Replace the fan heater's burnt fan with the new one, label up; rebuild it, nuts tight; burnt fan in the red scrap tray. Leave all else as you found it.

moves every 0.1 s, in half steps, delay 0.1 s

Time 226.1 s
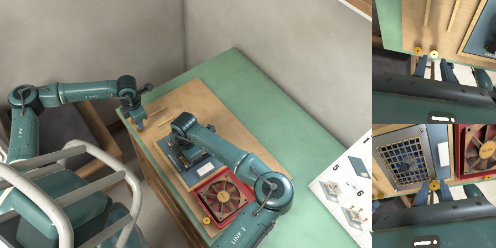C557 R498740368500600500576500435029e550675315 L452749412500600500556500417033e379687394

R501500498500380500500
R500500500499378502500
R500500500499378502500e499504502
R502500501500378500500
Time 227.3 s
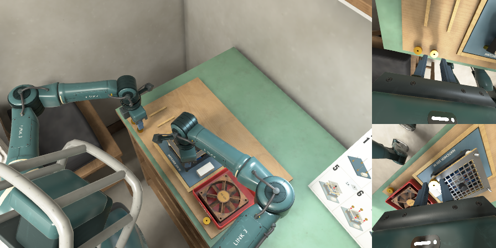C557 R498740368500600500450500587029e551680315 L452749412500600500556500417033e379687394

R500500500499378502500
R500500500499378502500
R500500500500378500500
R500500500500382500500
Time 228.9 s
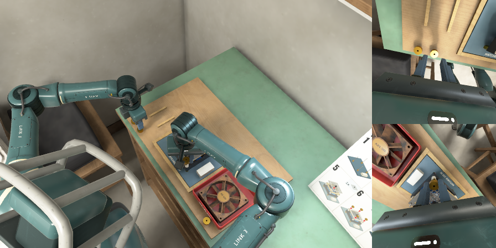C557 R498740368500600500404500528022e551682315 L452749412500600500556500417033e379687394

R502500501501624498500
R502500501501624498500
R503500499500624500500
R503500499500622500500e497486501
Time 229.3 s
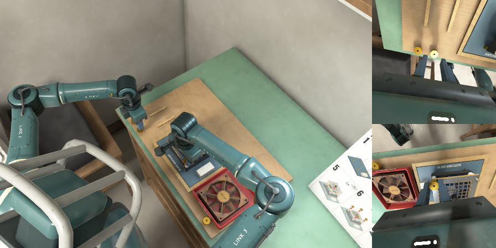C557 R498740368500600500463500593022e551681315 L451749412500600500556500417033e379687394

R503500499499622497500
R503500499499622497500
R503500499498622499500
R503500499498622499500
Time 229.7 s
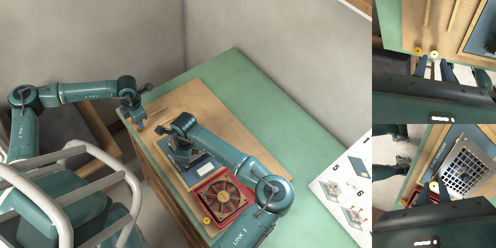C557 R498740368500600500550500587022e551679315 L451749412500600500556500417033e379687394

R503500499498622499500
R503500499498622499500
R503500499499622497500
R503500499499622497500
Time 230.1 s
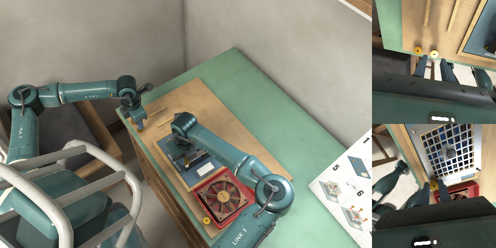C557 R498740368500600500596500527022e550678315 L452749412500600500556500417033e379687394

R503500499499622497500
R503500499500622500500e498484499
R503500499500622500500
R501500498499622497500
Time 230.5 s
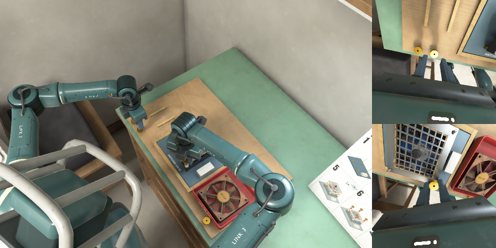C557 R498740368500600500581500441022e550675315 L451749412500600500556500417033e379687394

R501500498498622499500
R500500500498622499500
R500500500498618499500
R500500500500604500500
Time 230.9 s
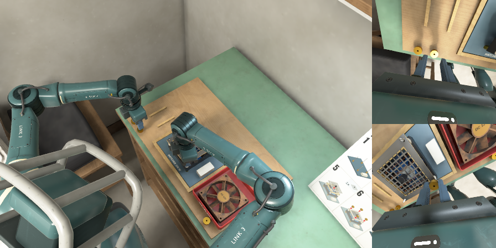C557 R498740368500600500504500400022e550673315 L452749412500600500556500417033e379687394

R500498500500584500510
R500498500500550500507
R500500500
hold
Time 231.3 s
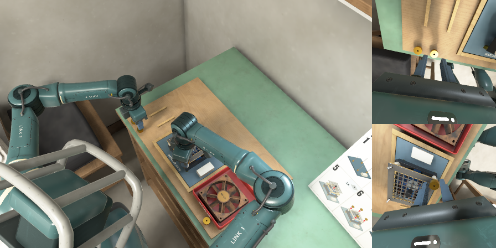C557 R498740368500600500465500406029e549672315 L452749412500600500556500417033e379687394

R500500500498494499500
R500500500500466500500
R500500500500434500500
R500500500500406500500
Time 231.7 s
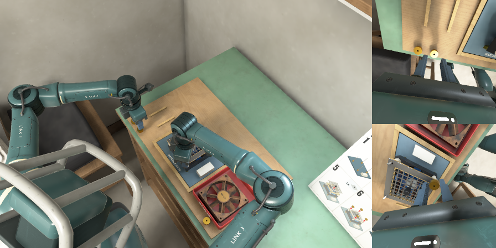C557 R498740368500600500497500400029e549673315 L452749412500600500556500417033e379687394

R500500500500388500500e499504502
R500500500500380500500
R500500500500378500500
R500500500500378500500
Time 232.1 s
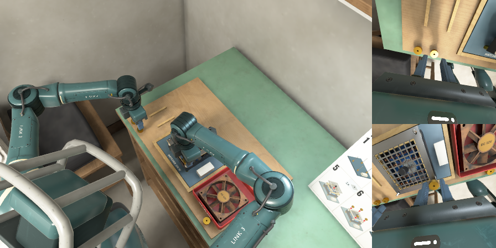C557 R498740368501600500576499435029e550675315 L452749412500600500556500417033e379687394

R500500500499378502500
R500500500499380502500
R500500500502380501500
R500500500502378501500
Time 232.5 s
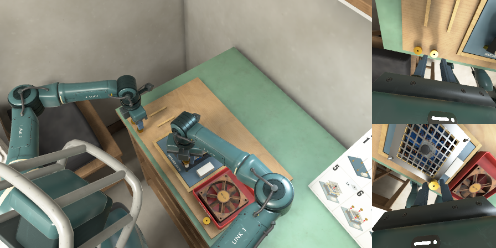C557 R498740368500600500598500518029e550677315 L452749412500600500556500417033e379687394

R501500498500378500500
R502500501500380500500e499504502
R500500500500378500500
R500500500500378500500
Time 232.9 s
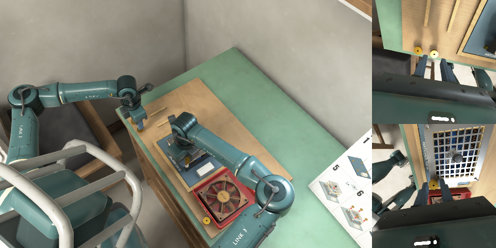C557 R498740368501600500556500583029e551679315 L452749412500600500556500417033e379687394

R500502500499378502500
R500500500499380502500
R500500500500380500500
R500500500500378500500e500500500
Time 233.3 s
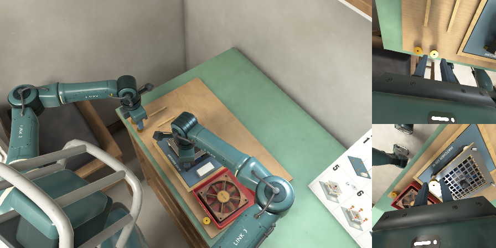C557 R498740368500600500471500596029e551681315 L452749412500600500556500417033e379687394

R500500500500378500500
R500500500499378502500
R500502500499378502500
R502500501500380500500
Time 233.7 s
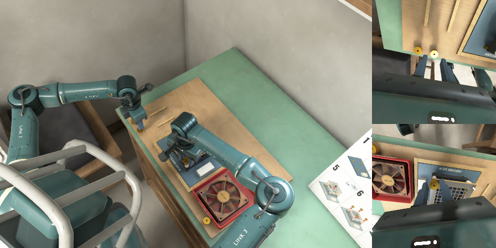C557 R498740368500600500407500536029e551682315 L452749412500600500556500417033e379687394

R500500500500382500500
R498500499500396500500
R500500500500416500489
R500500500500450500500
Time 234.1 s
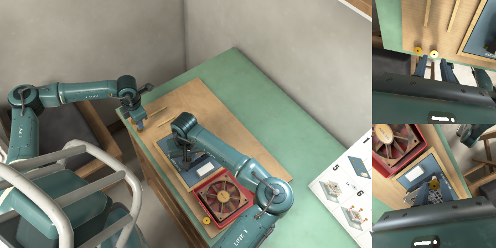C557 R498740368501600500407501462028e551683315 L452749412500600500556500417033e379687394

hold
R502500501500498500500
hold
hold
R502500501500534500500e501492498
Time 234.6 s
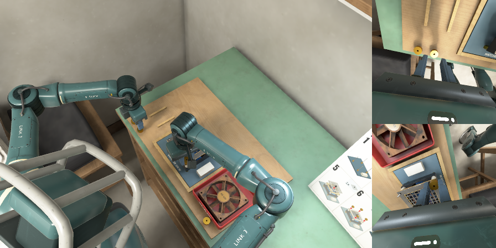C557 R498740368501600500411500455022e551683315 L451749412500600500556500417033e379687394

R502500501500570500500
R502500501500598500500
R502500501500614500500
R502500501500622500500
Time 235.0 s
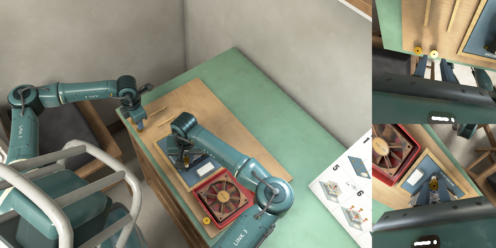C557 R498740368500600500402500517022e551682315 L451749412500600500556500417033e379687394

R502500501500624500500
R502500501501624498500
R503500499499624497500e497486501
R503500499498624499500
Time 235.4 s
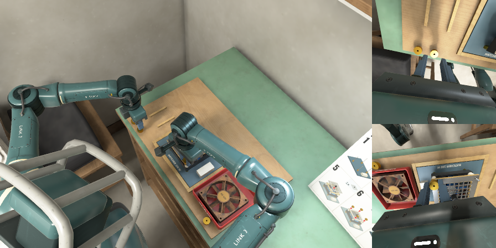C557 R498740368500600500463500593022e551681315 L451749412500600500556500417033e379687394

R503500499498624499500
R503500499499622497500
R503500499499622497500
R503500499499624497500
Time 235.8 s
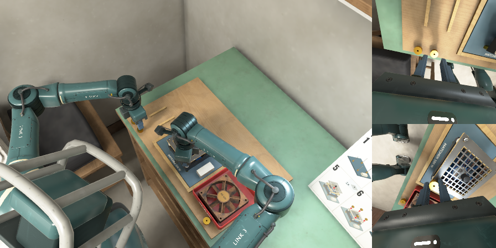C557 R498740368500600500549500587022e551679315 L451749412500600500556500417033e379687394

R503500499500624500500
R503500499500624500500
R503500499498624499500e497484501
R503500499498622499500
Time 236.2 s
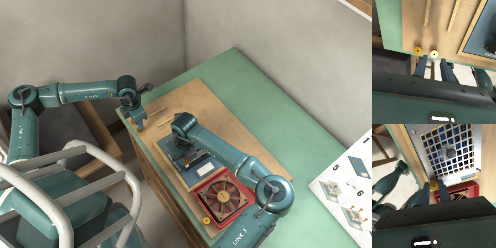C557 R498740368500600500597500526022e550678315 L451749412500600500556500417033e379687394

R503498499499622497500
R503498499499622497500
R501498498498622499500
R501498498498622499500
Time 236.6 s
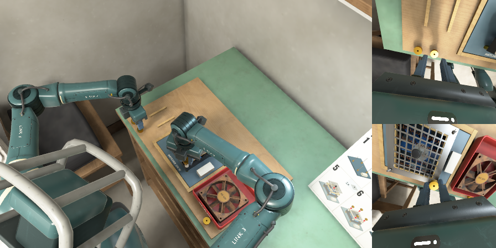C557 R498740368500600500581500441022e550676315 L451749412500600500556500417033e379687394

R501498498498622499500
R500498500499622497500
R500498500499618497500
R500498500500604500500e496482500
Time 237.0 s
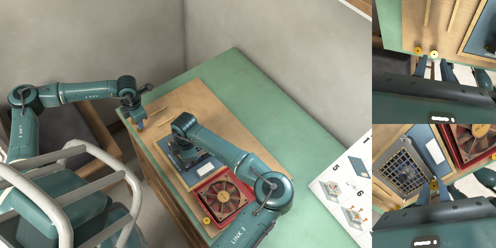C557 R498740368500600500505500400022e549674315 L452749412500600500556500417033e379687394

R500498500500584500510
R500498500500550500507
R500500500500518500500
hold
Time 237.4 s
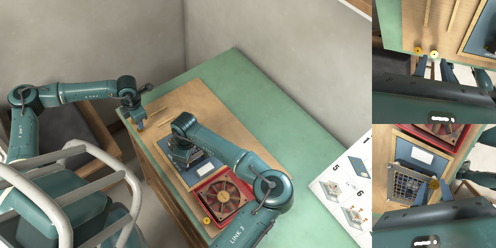C557 R498740368500600500465500406029e549671315 L452749412500600500556500417033e379687394

R500500500500494500500
R500500500500466500500
R500500500500434500500
R500502500500406500500
